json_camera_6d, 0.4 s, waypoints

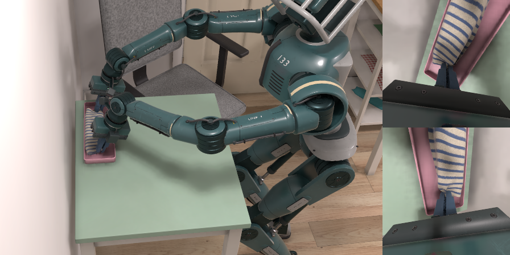R -320 -67 1890, -38 74 55, -86 -8 -50, 3. L -291 66 1752, -43 66 62, 86 8 50, 4. Base. Camera 1290, 6 -73 -68
{"right": {"position": [-0.320, -0.067, 1.890], "rotation": [0.330, 0.663, -0.672, -0.863, -0.076, -0.499], "gripper": 0.003}, "left": {"position": [-0.291, 0.066, 1.752], "rotation": [-0.279, -0.751, 0.599, 0.861, 0.081, 0.502], "gripper": 0.004}, "base": [0.000, 0.000, 0.000]}

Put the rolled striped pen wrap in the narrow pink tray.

{"right": {"position": [-0.320, -0.067, 1.889], "rotation": [0.330, 0.663, -0.672, -0.863, -0.077, -0.500], "gripper": 0.001}, "left": {"position": [-0.291, 0.065, 1.751], "rotation": [-0.279, -0.751, 0.599, 0.860, 0.081, 0.503], "gripper": 0.006}, "base": [0.000, 0.001, 0.000]}
